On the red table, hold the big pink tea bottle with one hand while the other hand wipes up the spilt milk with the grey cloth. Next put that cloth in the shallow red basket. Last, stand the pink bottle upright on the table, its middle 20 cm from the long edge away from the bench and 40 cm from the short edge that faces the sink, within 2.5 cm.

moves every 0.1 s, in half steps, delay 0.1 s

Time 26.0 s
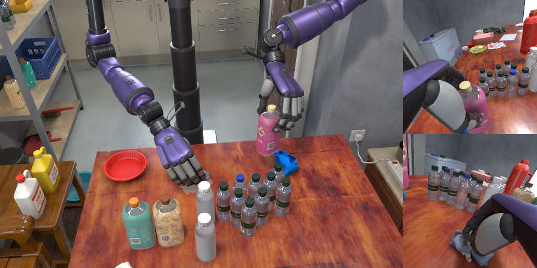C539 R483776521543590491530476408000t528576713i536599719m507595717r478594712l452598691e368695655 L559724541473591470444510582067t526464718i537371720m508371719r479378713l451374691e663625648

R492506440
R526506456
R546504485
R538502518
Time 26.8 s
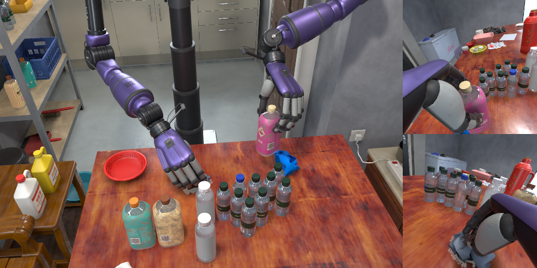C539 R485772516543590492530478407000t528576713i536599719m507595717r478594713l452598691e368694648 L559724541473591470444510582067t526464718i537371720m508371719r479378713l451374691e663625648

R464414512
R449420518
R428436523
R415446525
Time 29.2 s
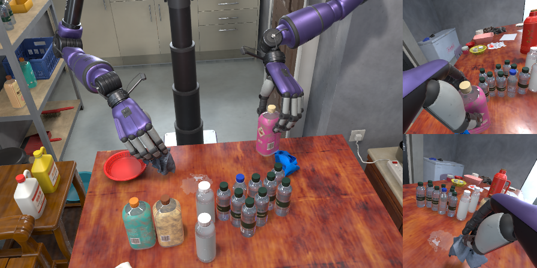C539 R447741526544589493531478407000t527574716i537597720m508595719r478591713l452594691e328685660 L559724541473591470444511582067t526464718i537371720m508371719r479378713l451374691e663625648

Ri499489496l500499500
R499498502t500509497m500497499r500499500
hold
hold
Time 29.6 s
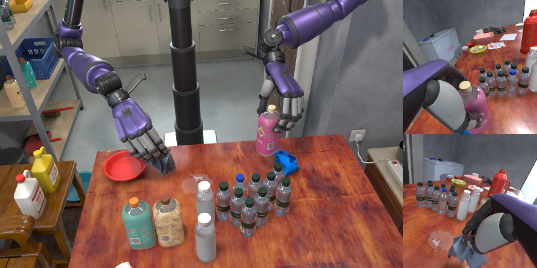C539 R447741526544589493531478407000t527574716i537597720m507594719r478590713l452593691e328685660 L559724541473591470444510582067t526464718i537371720m508371719r479378713l451374691e663625648

hold
hold
hold
hold
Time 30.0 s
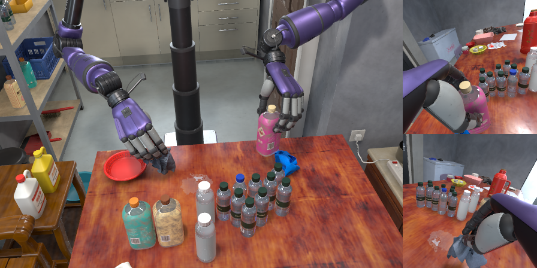C539 R447741526544590493531478407000t527574716i537597720m507594719r478589713l452593691e328685660 L559724541473591470444510582067t526464718i537371720m508371719r479378713l451374691e663625648

hold
hold
hold
hold
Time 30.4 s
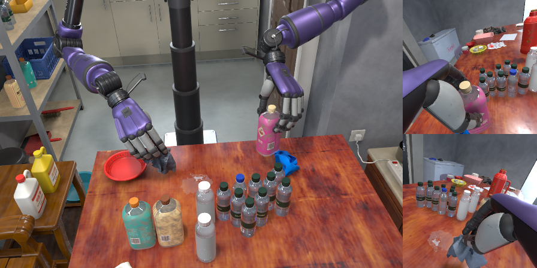C539 R447741526544590493531478407000t527574716i537597720m507594719r478589713l452593691e328685660 L559724541473591470444510582067t526464718i537371720m508371719r479378713l451374691e663625648

hold
hold
hold
hold
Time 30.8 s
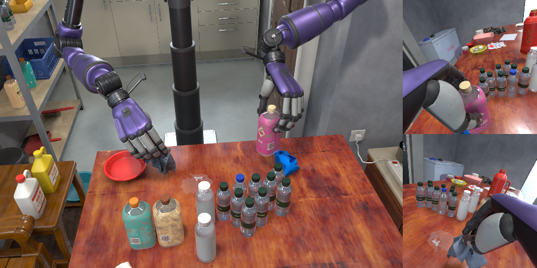C539 R447741526544590493531478407000t527574716i537597720m507594719r478589713l452593691e328685660 L559724541473591470444510582067t526464718i537371720m508371719r479378713l451374691e663625648

hold
hold
hold
hold
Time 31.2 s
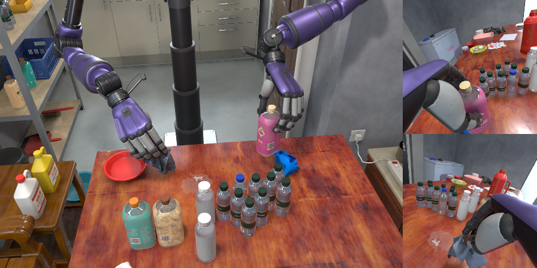C539 R447741526544590493531478407000t527574716i537597720m507594719r478589713l452593691e328685660 L559724541473591470444510582067t526464718i537371720m508371719r479378713l451374691e663625648

hold
hold
hold
hold
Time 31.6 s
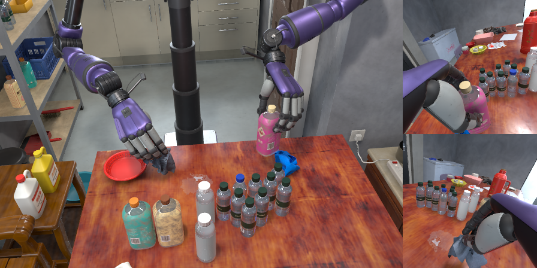C539 R447741526544589493531478407000t527574716i537597720m507594719r478589713l452593691e328685660 L559724541473591470444510582067t526464718i537371720m508371719r479378713l451374691e663625648

hold
R511508504
R528520504
R553538506t500510497i499488496
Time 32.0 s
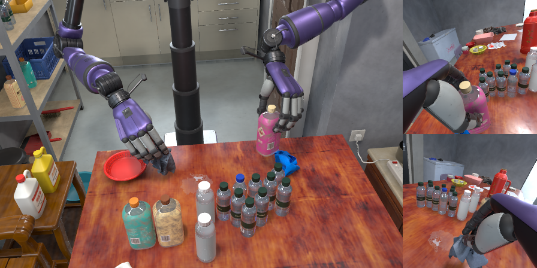C539 R450744526544589494531478407000t527574716i537597720m507594719r478589713l452593691e331686660 L559724541473591470444511582067t526464718i537371720m508371719r479378713l451374691e663625648

R570552506t501514495i499486495m500496498
R582562508t501517494i499484495m500495498l500499500
R585564507t502520493i499482494
R584562509t502523491i499481493m500494497
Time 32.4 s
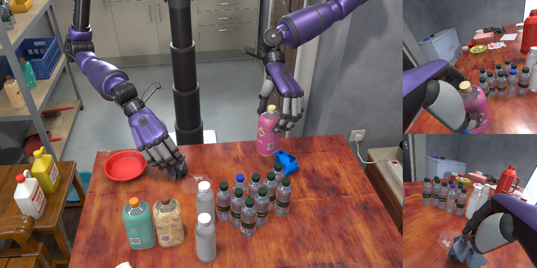C539 R467757526544590495531479407000t528574716i537596721m507593719r478589713l452593691e346691659 L559724541473591470444511582067t526464718i537371720m508371719r479378713l451374691e663625648

R579562509t502527489i498479492m501493496r500499500
R563560508m501493497l500499500
R545556505
R525548501
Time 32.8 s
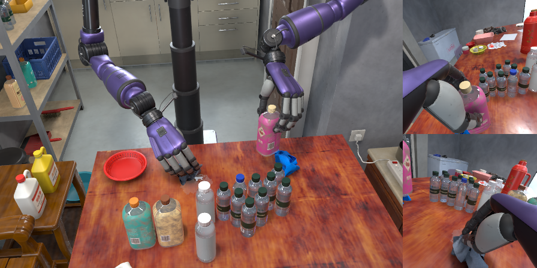C539 R481770527544590495532479407000t528574716i537596721m507593719r478589713l452592691e360694658 L560724541473591470444511582067t526464718i537371720m508371719r479378713l451374691e663625648

R513540494
R522524487 Lt504471494m500511497
R536512483
R542510507
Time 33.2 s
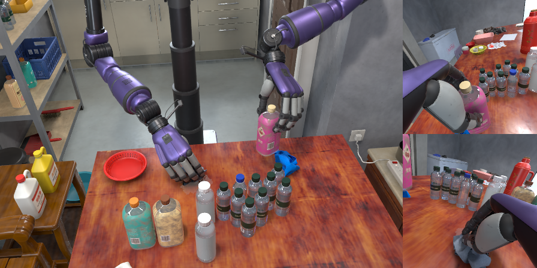C539 R486775524544589493531478408000t528574716i537596721m507593719r479584710l452591691e367695655 L559724541473591470444511582067t527464718i537371720m507372719r479378713l451374691e663625648

R536508530
R507508539r500501501
R481510529
R479510505
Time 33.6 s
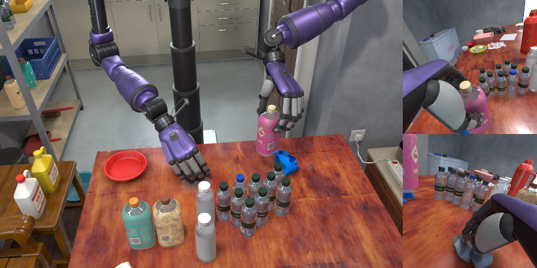C539 R489775528543590492531477408000t528574716i537596721m507593719r478588712l452591691e371695659 L560724541473591470444510582067t527464718i537371720m507372719r479378713l451374691e663625648

R491508488
R503504492 Lt502470493
R502496507
R493472513
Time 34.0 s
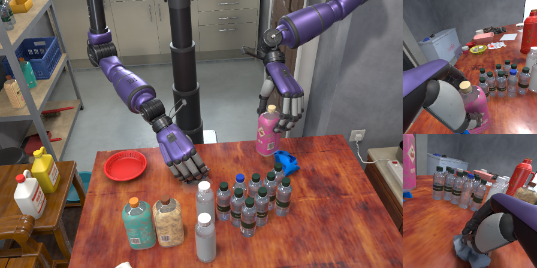C539 R487775527543590493531478407000t528574716i537596721m507593719r479584710l452591691e369695659 L560724541473591470444510582067t527464717i537371720m507372719r479378713l451374691e663625648

R481444510
R471420504t502523491i498481493m500494497e458494476
R461414503t502526489i498479492e447492470
R442422501e436488466
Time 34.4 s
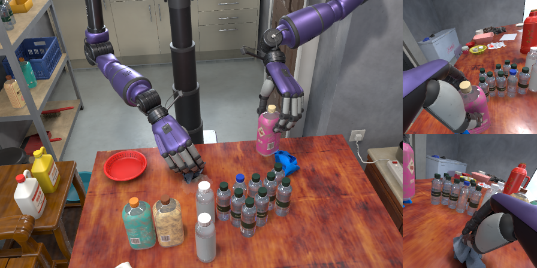C539 R482763528544590492530477407000t528574716i537596721m507593719r479585711l452591691e364695662 L560724541473591470444510582067t527464717i537371720m507372719r479378713l451374691e663625648

R424436498e420482463
R410448497e407478458
R404452495e403472457
R405456493e405470457 Lt501471494
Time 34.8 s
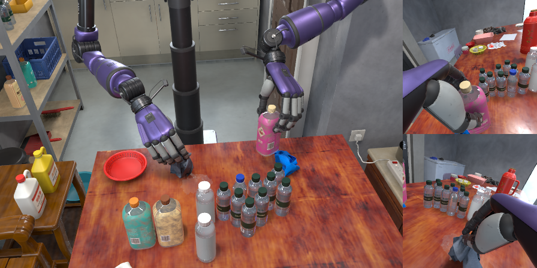C539 R463748527544590492530477407000t528574716i537596721m507593718r479585711l452591691e344691662 L559724541473591470444510582067t527464717i537371720m507372719r479378713l451374691e663625649

R411458494e413468458
R433470497e436474460
R456480499e462480465
R478492501e484490467
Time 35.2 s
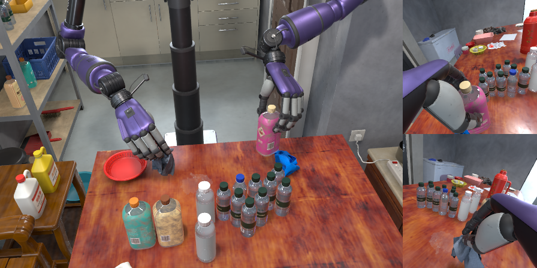C539 R448742526544589493530477407000t528574716i537596721m507593718r479585711l452591691e329686661 L559724541473591470444510582067t526464717i537371720m507372719r479378713l451374691e663625649

Re499496468
hold
R499498502t501521492i499482493m501495497
Rt501514495i499485495m501497498r500501501
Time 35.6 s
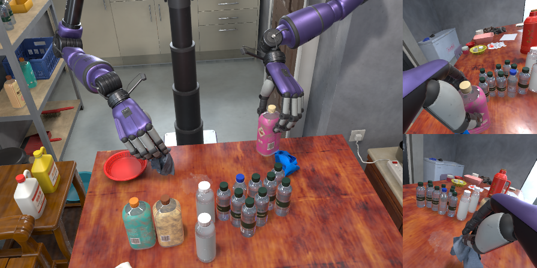C539 R448742526544589493531478407000t528574716i537596721m507593718r479585711l452591691e328685660 L560724541473591470444510582067t526464717i537371720m507372719r479378713l451374691e663625648

Rt500510497i499488496m500498499r500502501
hold
hold
hold
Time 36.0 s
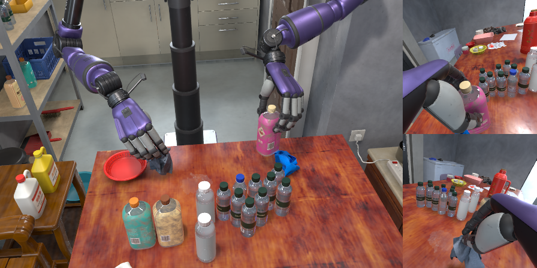C539 R448741526544590493531478407000t528574717i537597721m507593718r479587712l452591691e328685660 L559724541473591470444510582067t526464717i537371720m507372719r479378713l451374691e663625648

hold
hold
hold
hold
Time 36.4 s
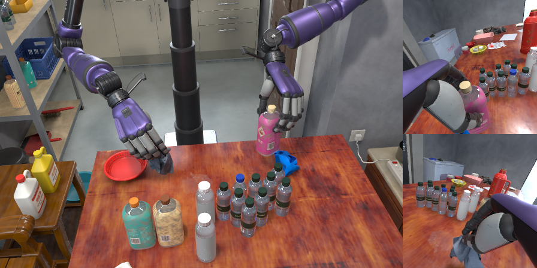C539 R448741526544589493531478407000t528574717i537597721m507593718r479587712l452591691e328685660 L559724541473591470444510582067t526464717i537371720m507372719r479378713l451374691e663625648

hold
hold
hold
hold
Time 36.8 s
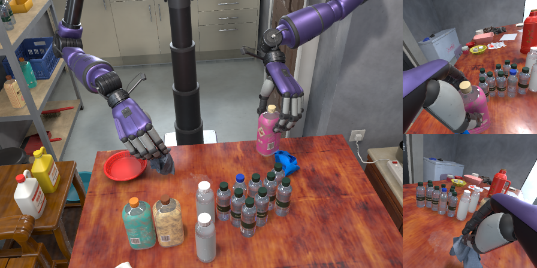C539 R448741526544589493531478407000t528574717i537597721m507593718r479587712l452591691e328685660 L559724541473591470444510582067t526464717i537371720m507372719r479378713l451374691e663625648

hold
hold
hold
hold
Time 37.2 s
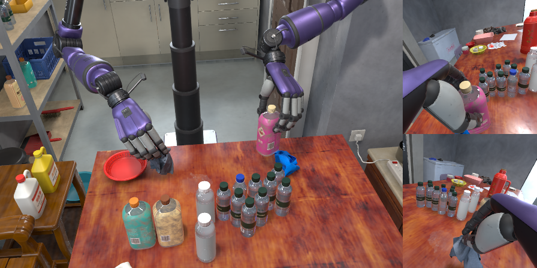C539 R448741526544589493531478407000t528574717i537597721m507593718r479587712l452591691e328685660 L559724541473591470444510582067t526464717i537371720m507372719r479378713l451374691e663625648

hold
hold
hold
R492498506500504500500
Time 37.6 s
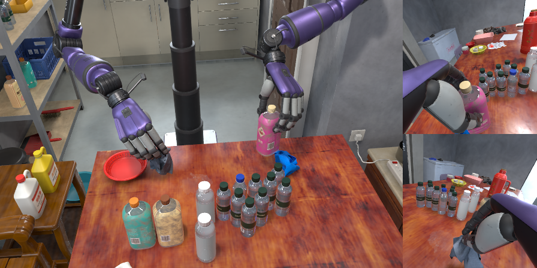C539 R447741526544589493531478407000t528574717i537597721m507593718r479587712l452591691e328685660 L559724541473591470444510582067t526464717i537371720m507372719r479378713l451374691e663625648

R480498510500508500500
R460498517500516500500t500512496i499487496
R443500524501522503500t501515495i499485495m501496499r500499500
R430502530501528503500t501518493i498483494m501495498
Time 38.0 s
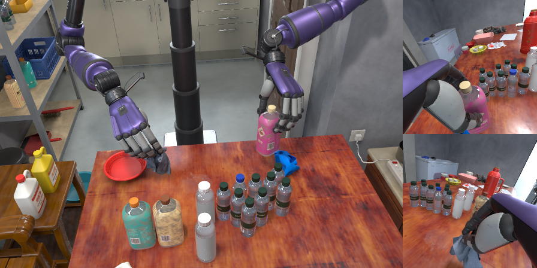C539 R441741527543590490522478405000t528573717i537596721m507593719r479587712l452591691e329686666 L559724541473591470444510582067t526464717i537371720m507372719r479378713l451374691e663625648

R419504530501534504500t501522491i498482493m501494497r500499499
R414506533502536505500t501525490i498480492m500494497r500498499
R414504533502536505500t502528489i498479492m500493497
R416506532502536507500r500499500
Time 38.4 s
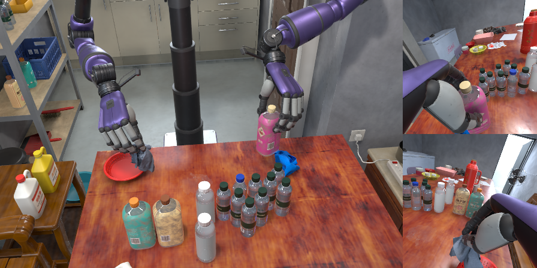C539 R421741533538590479495479402000t528574716i537596721m507592719r479585711l452591691e340687695 L559724541473591470444510582067t526464717i537371720m507372719r479378713l451374691e663625648

R419510530504534508500
R430522528504530508500e545504529
R446534521502524507500i499478492e526504509
R463554514502516507500e519508494
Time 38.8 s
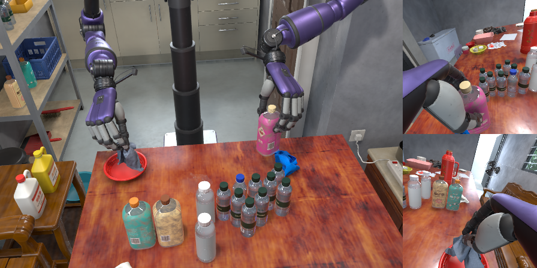C539 R405745538531591472474480405000t527574716i537596721m507592719r479585711l452591691e349685709 L560724541473591470444510582067t526464717i537371720m507372719r479378713l451374691e663625648

R480568510501508503500e499510474
R493576508501504503500e499510468
R498574506
R502560507
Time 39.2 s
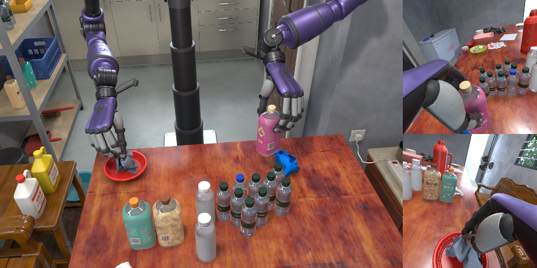C539 R402761539529592472471480406000t528574716i538596721m507592719r479585711l452591691e349685710 L559724541473591470444511582067t526464717i537371720m507372719r479378713l451374691e663625648

R504546508
R504530508e508512471
R502518505i497479492e494510468
Rt501515493i498489494m501501498r499507501l499507501
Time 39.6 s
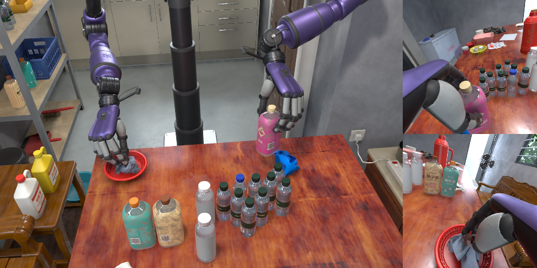C539 R403768540528592472471480406000t528574716i538596721m507592719r479585711l452591691e351686709 L559724541473591470444510582067t526464717i537371720m507372719r479378713l451374691e663625648

Rt499492499i499512500m500514500r499522502l499513500
Rt498475501i499517500m500514499r499531503l500524500
R501500503t499471503i499516499m500518501r500522501l501516499
Rt499479502i499513499m500514501r500512499l501512500
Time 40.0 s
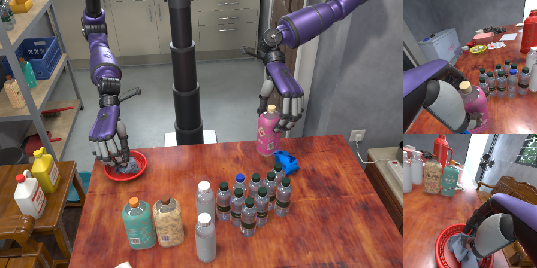C539 R403768540528592472471480406020t527560716i537608721m507605718r478610714l451610692e351686709 L560724541473591470444510582067t526464717i537371720m507372719r479378713l451374691e663625648

Rt500493500i500506499l500508500
R499498502i500503500l500506500
hold
Ri500499500
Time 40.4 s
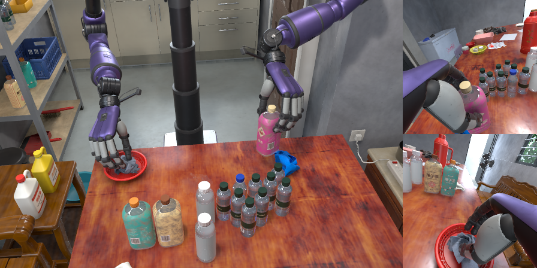C539 R403768540528592472471480406043t526547717i537617719m507617719r478617712l452620691e351686709 L560724541473591470444510582067t526464717i537371720m507372719r479378713l451374691e663625648

hold
hold
R501492503m500499500 L508498494500498500500
R501482503t500495501i500506500m500505500r500506500l500506500 L520498486500494500500
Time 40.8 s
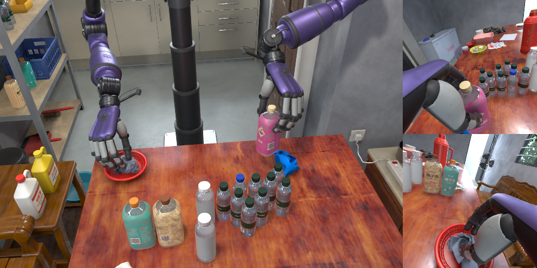C539 R403768540528592472471481406043t526547717i537616719m507617719r478617712l452620691e351686709 L560724541473591470444510582067t526464717i537371720m507372719r479378713l451374691e663625648

R499468502t500494500i500507500m500506500r500507500l500507500 L539498469500488500500
R500456500t500495500 L556500456500482500500
R501442496t500498500 L567498443500478500500e491500467
R503432491 L577498434501476498500e488502462
